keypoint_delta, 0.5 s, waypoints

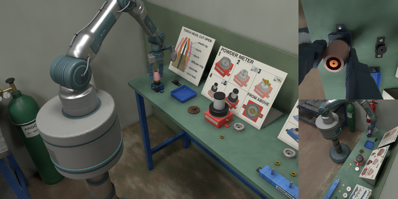R -31 908 1489, -1 100 1, 97 0 24, 44. Camera 1006, -6 59 81, 99 11 0

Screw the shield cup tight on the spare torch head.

R498500487512501535489501462
